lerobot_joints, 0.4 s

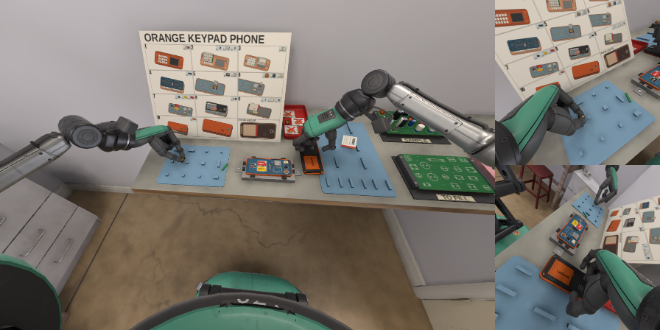R joints 69 47 -64 89 97 -76 -57, 505 -156 21, 0 -9 -100, -2 100 -9, 32, tips 16 15 108, 16 79 109, 6 44 74, -10 40 66, -22 39 59. L joints 2 70 -5 121 75 -48 26, 452 240 29, -6 -42 -90, -99 16 -1, 0, tips 15 -37 124, 17 -53 126, 6 -44 67, -10 -41 61, -21 -40 55. Torso joints 242. Base. Head 5 46. Camera 133 7 431, 59 6 -80, 8 -100 -1
{"right_j1.pos": 68.7, "right_j2.pos": 47.2, "right_j3.pos": -64.1, "right_j4.pos": 89.1, "right_j5.pos": 97.4, "right_j6.pos": -75.5, "right_j7.pos": -57.0, "right_grip.pos": 33, "right_thumb_x.pos": 15.8, "right_thumb_y.pos": 14.9, "right_thumb_z.pos": 108.4, "right_index_x.pos": 15.7, "right_index_y.pos": 79.3, "right_index_z.pos": 109.2, "right_middle_x.pos": 6.2, "right_middle_y.pos": 43.7, "right_middle_z.pos": 74.1, "right_ring_x.pos": -10.0, "right_ring_y.pos": 40.3, "right_ring_z.pos": 65.7, "right_little_x.pos": -21.7, "right_little_y.pos": 38.9, "right_little_z.pos": 59.4, "left_j1.pos": 1.8, "left_j2.pos": 69.9, "left_j3.pos": -5.0, "left_j4.pos": 120.7, "left_j5.pos": 75.3, "left_j6.pos": -47.6, "left_j7.pos": 26.4, "left_grip.pos": 0, "left_thumb_x.pos": 15.2, "left_thumb_y.pos": -36.6, "left_thumb_z.pos": 124.3, "left_index_x.pos": 16.9, "left_index_y.pos": -52.9, "left_index_z.pos": 125.8, "left_middle_x.pos": 6.1, "left_middle_y.pos": -43.7, "left_middle_z.pos": 67.4, "left_ring_x.pos": -10.0, "left_ring_y.pos": -40.9, "left_ring_z.pos": 60.6, "left_little_x.pos": -21.2, "left_little_y.pos": -40.0, "left_little_z.pos": 54.6, "t1.pos": 242.4, "forward.pos": 0.0, "left.pos": 0.0, "turn_left.pos": 0.0, "pan.pos": 4.8, "tilt.pos": 46.1}

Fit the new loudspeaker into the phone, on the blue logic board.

{"right_j1.pos": 68.7, "right_j2.pos": 47.1, "right_j3.pos": -64.1, "right_j4.pos": 89.0, "right_j5.pos": 97.3, "right_j6.pos": -75.5, "right_j7.pos": -57.0, "right_grip.pos": 33, "right_thumb_x.pos": 16.1, "right_thumb_y.pos": 15.2, "right_thumb_z.pos": 108.2, "right_index_x.pos": 15.2, "right_index_y.pos": 79.5, "right_index_z.pos": 109.5, "right_middle_x.pos": 6.3, "right_middle_y.pos": 43.8, "right_middle_z.pos": 73.5, "right_ring_x.pos": -10.1, "right_ring_y.pos": 40.1, "right_ring_z.pos": 65.9, "right_little_x.pos": -21.2, "right_little_y.pos": 39.2, "right_little_z.pos": 59.5, "left_j1.pos": 16.9, "left_j2.pos": 64.0, "left_j3.pos": -15.0, "left_j4.pos": 119.1, "left_j5.pos": 80.1, "left_j6.pos": -56.8, "left_j7.pos": 16.7, "left_grip.pos": 0, "left_thumb_x.pos": 15.7, "left_thumb_y.pos": -40.5, "left_thumb_z.pos": 123.2, "left_index_x.pos": 17.3, "left_index_y.pos": -48.4, "left_index_z.pos": 123.7, "left_middle_x.pos": 6.1, "left_middle_y.pos": -43.6, "left_middle_z.pos": 66.8, "left_ring_x.pos": -10.1, "left_ring_y.pos": -40.9, "left_ring_z.pos": 60.8, "left_little_x.pos": -20.7, "left_little_y.pos": -40.3, "left_little_z.pos": 54.0, "t1.pos": 242.4, "forward.pos": 0.1, "left.pos": 0.1, "turn_left.pos": 0.0, "pan.pos": 4.8, "tilt.pos": 46.1}
